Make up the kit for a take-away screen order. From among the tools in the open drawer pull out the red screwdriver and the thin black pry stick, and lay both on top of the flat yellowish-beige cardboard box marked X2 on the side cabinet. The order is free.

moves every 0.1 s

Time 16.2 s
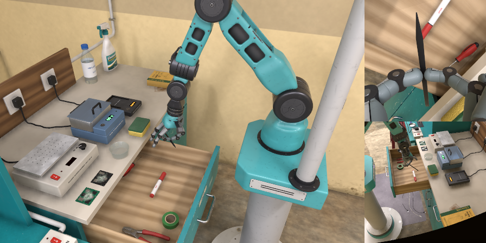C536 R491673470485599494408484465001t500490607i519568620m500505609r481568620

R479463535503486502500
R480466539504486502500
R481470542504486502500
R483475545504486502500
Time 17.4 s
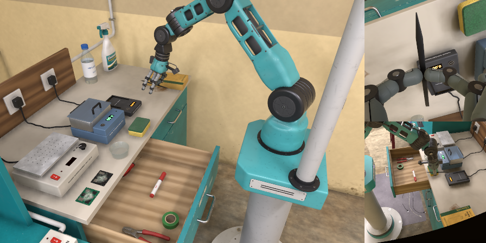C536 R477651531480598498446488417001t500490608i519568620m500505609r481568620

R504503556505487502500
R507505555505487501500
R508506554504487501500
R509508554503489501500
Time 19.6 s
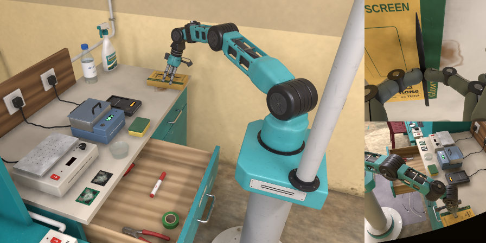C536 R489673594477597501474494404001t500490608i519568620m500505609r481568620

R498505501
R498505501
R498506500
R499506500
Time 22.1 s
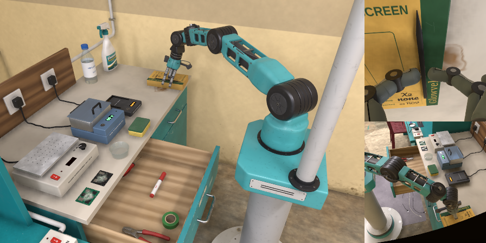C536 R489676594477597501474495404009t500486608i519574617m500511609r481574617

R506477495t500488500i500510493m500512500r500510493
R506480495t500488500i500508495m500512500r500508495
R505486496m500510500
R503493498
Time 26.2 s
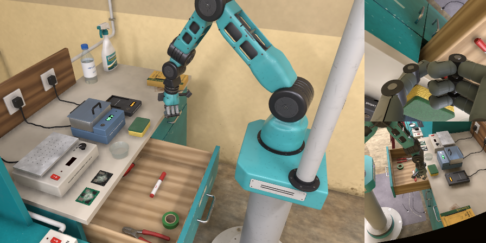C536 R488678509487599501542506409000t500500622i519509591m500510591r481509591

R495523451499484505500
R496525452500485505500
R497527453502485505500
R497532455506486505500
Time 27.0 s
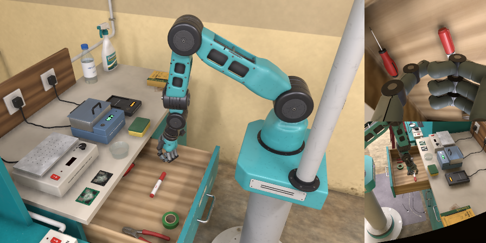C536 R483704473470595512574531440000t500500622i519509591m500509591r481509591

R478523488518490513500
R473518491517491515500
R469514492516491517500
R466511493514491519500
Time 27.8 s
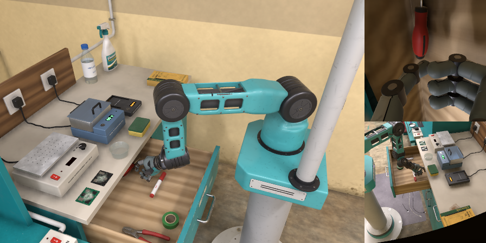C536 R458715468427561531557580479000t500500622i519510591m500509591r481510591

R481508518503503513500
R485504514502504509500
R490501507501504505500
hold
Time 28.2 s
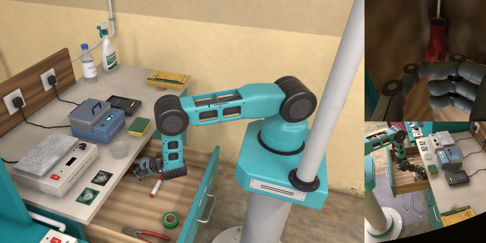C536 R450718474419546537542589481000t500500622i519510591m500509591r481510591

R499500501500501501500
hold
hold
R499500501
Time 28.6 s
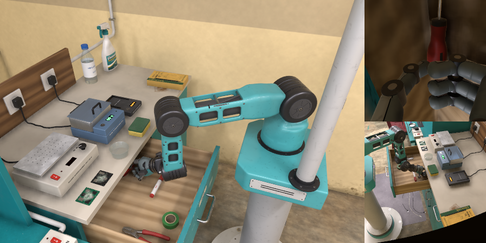C536 R450718474419545537541589481000t500500622i519510591m500509591r481510591

R497500501
R495500502
R495500502
R495500502
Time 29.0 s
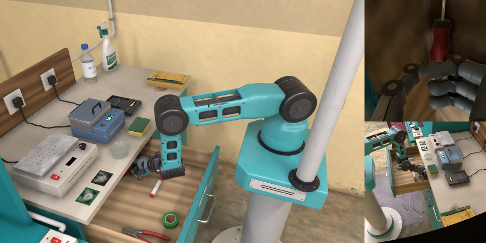C536 R448718475419545538541589481000t500500622i519510591m500509591r481510591

R495500502
R495500502
R495500502
R495500503
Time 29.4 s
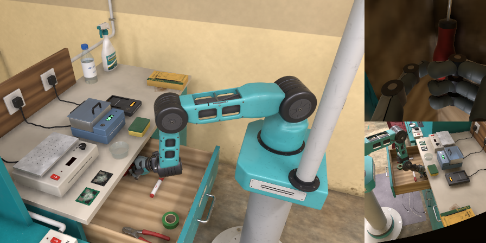C536 R446718476419545538541589481000t500500622i519510591m500509591r481510591

R495500503
R495500502
R495500502500500499500
R495500502499500498500
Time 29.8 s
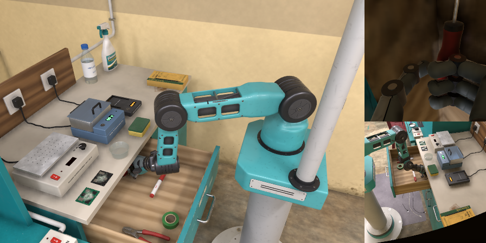C536 R444718477419546538542589481000t500500622i519510591m500509591r481510591

R496501502
R497502502499500498500
R498504501
R499504500
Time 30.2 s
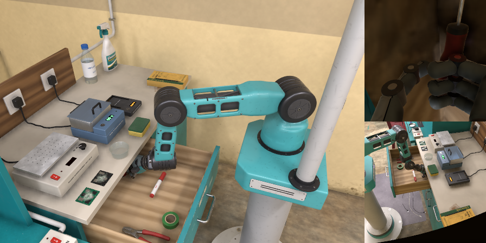C536 R442718478421548537544588480000t500500622i519510591m500509591r481510591

R500505500500500499500
R500504500
R500504500
R500505500
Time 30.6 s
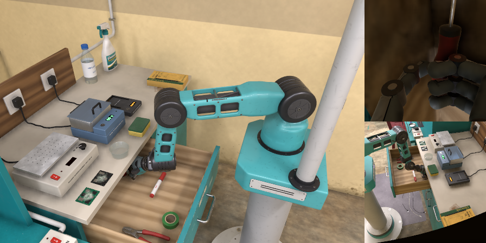C536 R442721478421549537544587480000t500500622i519510591m500509591r481510591

R500505500
R500500500
hold
Rt500501499
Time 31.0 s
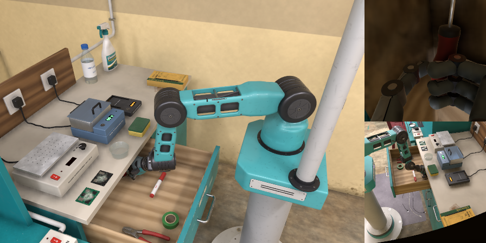C536 R442721478421549537545587480000t500499622i519509591m500509591r481509591

hold
hold
hold
R502500499499500499500
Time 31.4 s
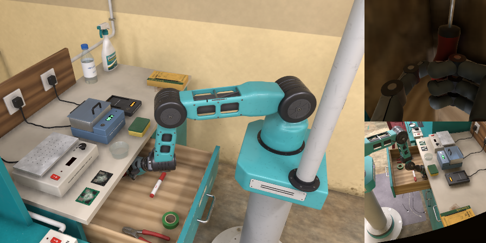C536 R442721478421549537545587480000t500500622i519509591m500509591r481509591

R505500497499500498500
R509499495498500497500
R512499492497500495500
R515500490497500493500
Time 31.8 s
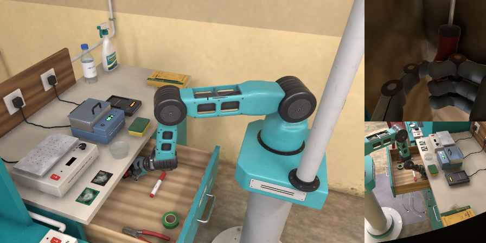C536 R446721476424554536549584477000t500500622i519509591m500509591r481509591

R517500489497500493500
R518499490497500492500
R517499490496500492500
R517500490497500493500
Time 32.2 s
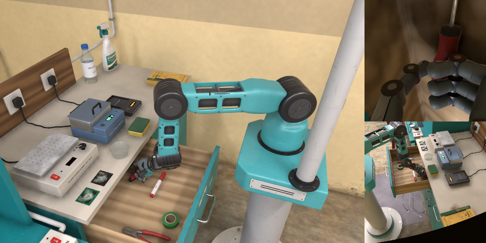C536 R453721471431564533558577473000t500500622i519509591m500509591r481509591

R516500490498500494500
R513500491498499496500
R510499494498500498500
R508500496499500499500
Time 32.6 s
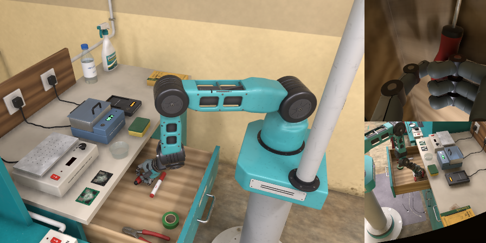C536 R459721467435569530563572471000t500500622i519509591m500509591r481509591

R505500497
R503496498
R502491499500500499500
R502489499499501497500
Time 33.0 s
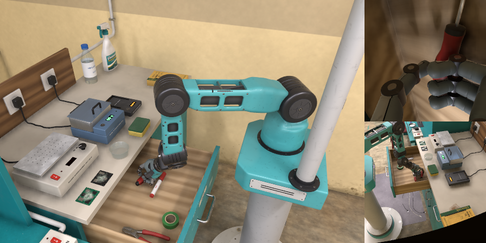C536 R461719466435570530563572471000t500500621i519509591m500509591r481509591

R503489498497501495500
R506491497495502491500
R507492496493503488500
R508494494492503486500
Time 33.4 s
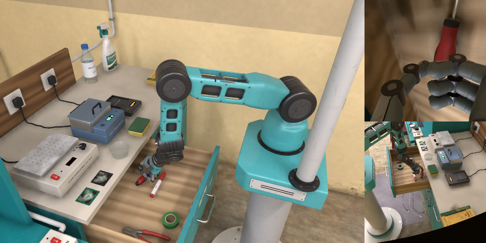C536 R464715465445579527570561464000t500500621i519509591m500509591r481509591

R509496494491503485500
R509498493491503484500
R508498494492502485500
R508498494494502487500
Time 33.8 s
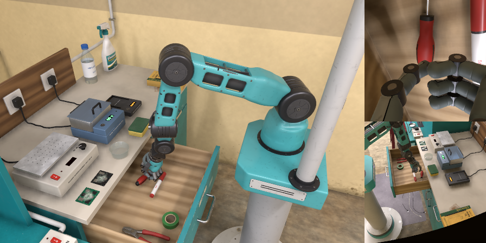C536 R468714462466592518580539454000t500500621i519510591m500509591r481509591

R507500495495502489500
R506500495496502492500
R506500496498501495500
R504500498
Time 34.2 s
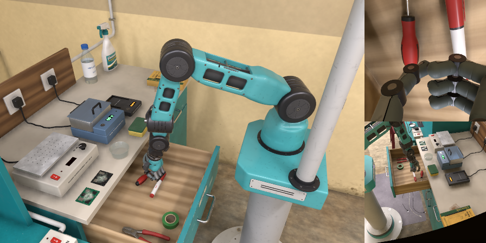C536 R471714460477596514582527450000t500500621i519510591m500509591r481509591

hold
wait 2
Rt500497502i500501504m500501504r500501504
Rt500481506i500508518m500508518r500508518
Rt500458506i500528531m500528531r500528531
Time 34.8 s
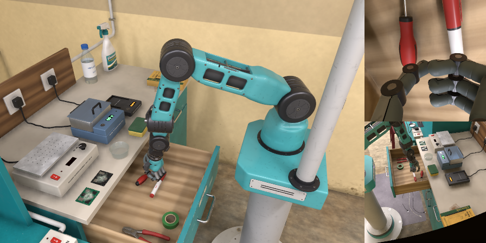C536 R471714460478597514583526450000t500496623i519511597m500511597r481511597

Rt500448502i500542528m500542528r500542528
Rt500452496i500544514m500545514r500544514
Rt500466492
Rt500481494
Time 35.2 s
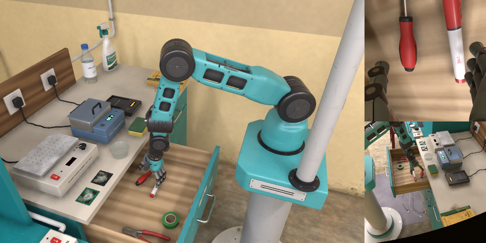C536 R471714460478597514583526450098t500445626i519557624m500558624r481557624

Rt500491496i500505499r500505499
hold
Rt500501499i500497500m500497500r500497500
Rt500505499i500492500m500493500r500492500
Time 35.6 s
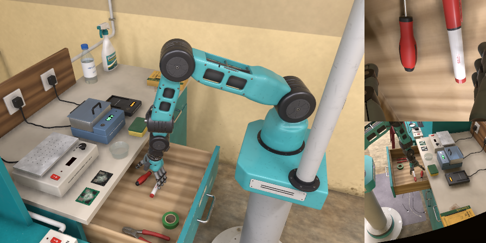C536 R471714460478597514583526450106t500438622i519561623m500561623r481561623

Rt500509500i500490500m500490500r500490500
Rt500510500i500489500m500489500r500489500
Rt500510500i500489500m500489500r500489500
Rt500508500i500489500m500489500r500489500
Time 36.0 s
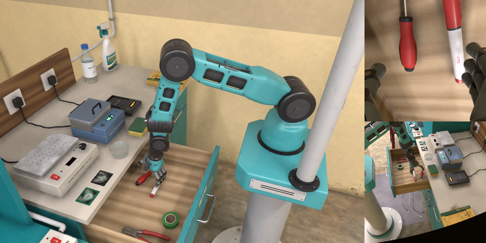C536 R471714460478597514583526450086t500448622i519548624m500548624r481548624

Rt500506499i500489499m500489499r500489499
Rt500506499i500489499m500489499r500489499
Rt500507500i500489500m500489500r500489500
Rt500508499i500489500m500489500r500489500
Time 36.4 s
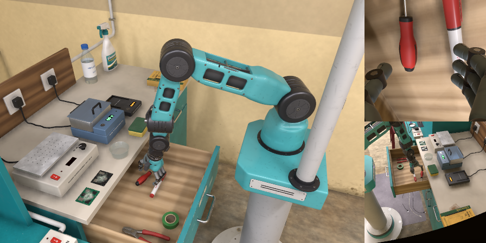C536 R471714460478597514583526450068t500454622i519537623m500537623r481537623

Rt500509499i500495500m500495500r500495500
Rt500510500i500495500m500495500r500495500
Rt500510500i500497500m500497500r500497500
Rt500510500m500497500
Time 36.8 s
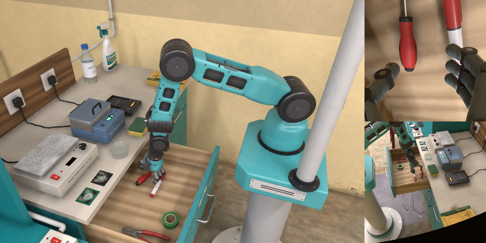C536 R471714460478597514583526450049t500464622i519528623m500529623r481528623

Rt500506500i500496500m500496500r500496500
Rt500501500i500499500m500499500r500499500
Rt500502500
Rt500502500
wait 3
Rt500501500
hold
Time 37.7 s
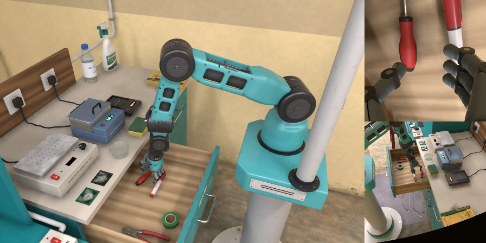C536 R471714460478597514583526450041t500471622i519526623m500527623r481526623

hold
R499500500
R498500500
R498500501
R498500501499501501500
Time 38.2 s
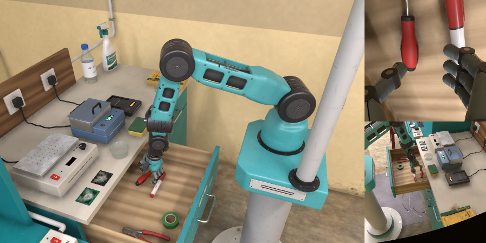C536 R471714460478597514583526450040t500472622i519526623m500527623r481526623

R498500501
R497500502500500501500
R496500503500500502500
R496500503500501503500
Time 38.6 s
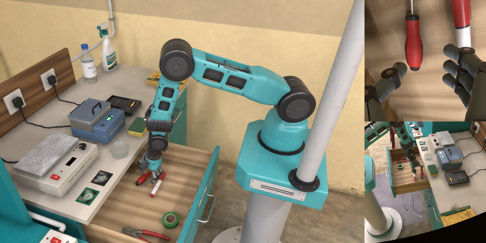C536 R469714461476596513582527449040t500472622i519526623m500527623r481526623

R495500502500501503500
R495501502500501503500
R494502503499502504500
R494504503499502504500
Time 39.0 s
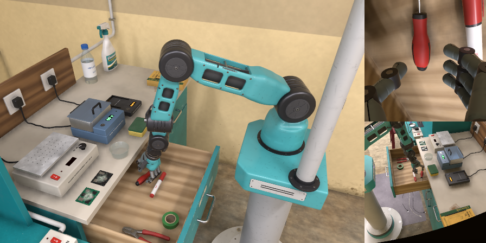C536 R467715462471595513579532447040t500472622i519526623m500527623r481526623

R495505503499501504500
R496507502500501504500
R497508501500501503500
R497508501500501502500
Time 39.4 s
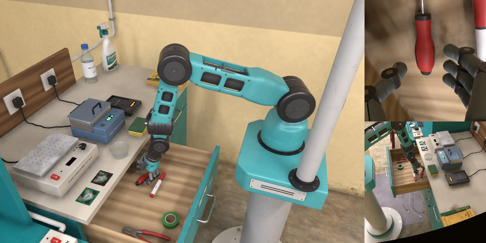C536 R465717463467593513577535446040t500472622i519526623m500527623r481526623

R497507501
R498507501
R499505500
R499503500
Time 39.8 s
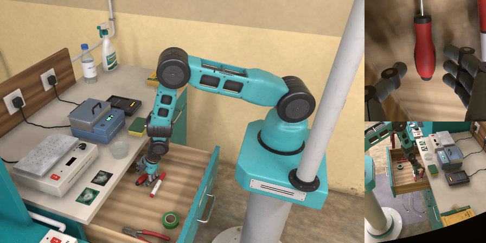C536 R464720463466593513576536445040t500472622i519526623m500527623r481526623

R499502500
hold
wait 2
R500501500
R499503501
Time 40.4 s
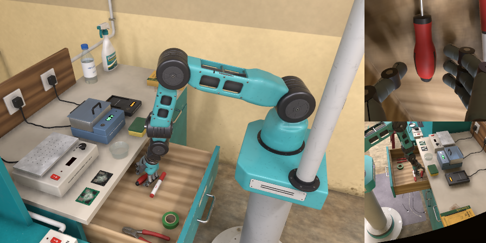C536 R464721463466593513576536445040t500472622i519526623m500527623r481526623

R498504501
R499504501
R499503500
R499503500
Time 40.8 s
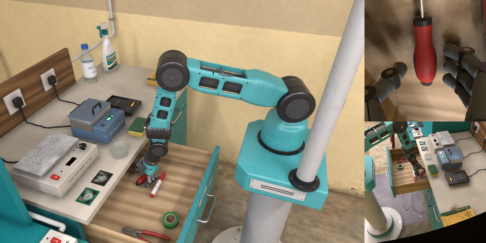C536 R463722463466593513576536445040t500472622i519526623m500527623r481526623

R499503501
R498504501
R500500500
Ri500502501
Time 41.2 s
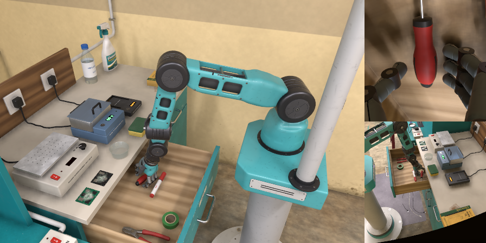C536 R463723464466593513576535445040t500472622i519526623m500527623r481526623

hold
R500500500
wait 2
Rt500503500i500498500m500498500r500498500
Rt500505500i500495500m500495500r500495500
R500501500t500505500
Rt500505500i500495500m500495500r500495500
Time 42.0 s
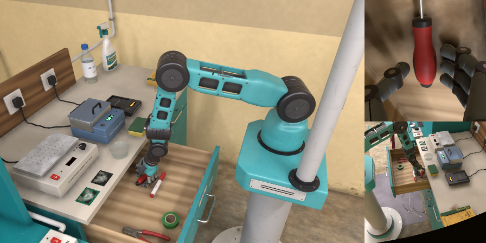C536 R463723464466593513576536445033t500475622i519522623m500523623r481522623

Rt500505500i500495500m500495500r500495500
Rt500505500i500495500m500495500r500495500
Rt500505500i500495500m500495500r500495500
Rt500505500i500495500m500495500r500495500
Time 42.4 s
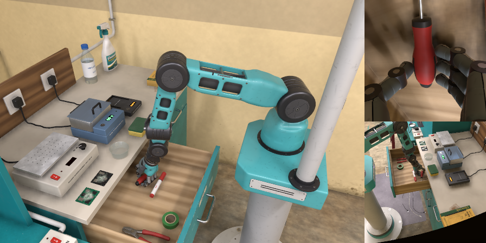C536 R463723464466593513576536445024t500480622i519517623m500518623r481517623

Rt500501500i500495500m500500499r500495500
Ri500498500m500501500r500495500
Rt500506498m500497499r500499499
Rt500512496i500497498m500494499r500497498
Rt500517494i500494498m500492498r500495498
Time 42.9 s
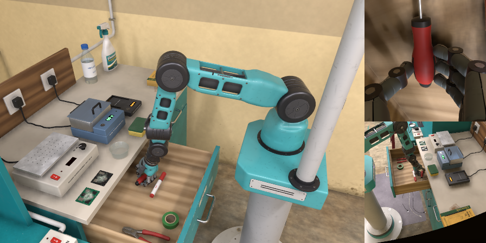C536 R463723464466593513576536445022t500481622i519516623m500517623r481516623

Rt500515495r500494498
Rt500514495i500493498m500492498r500493498
hold
R500501500
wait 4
R501497500
R503493499
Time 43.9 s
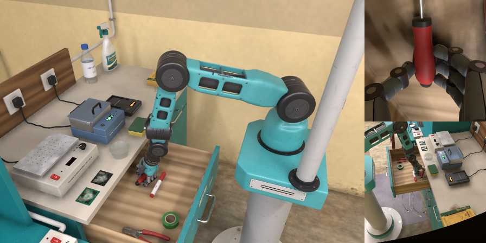C536 R463723464466593513576535445020t500482622i519515623m500517623r481515623

R507487497
R513484495
R516485494
R516487494
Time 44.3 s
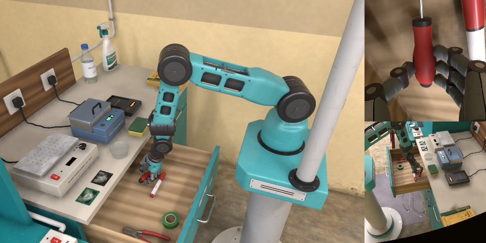C536 R468717462466593513576536445020t500482622i519515623m500517623r481515623

R513490495
R510493497
R506496498
hold
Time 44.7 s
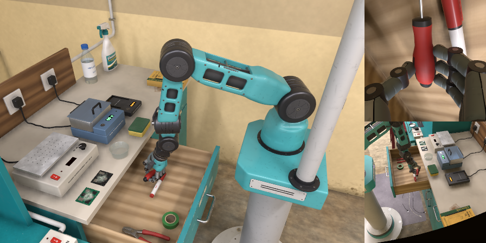C536 R472713460466593513576536445020t500482622i519515623m500517623r481515623

R500500500
hold
R500499500
R502493499
R504485498
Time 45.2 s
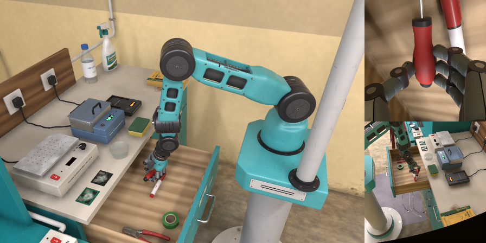C536 R473712460466593513576536445020t500482622i519515623m500517623r481515623

R507473498
R509463499
R508455504499501500500
R506451512499503500500
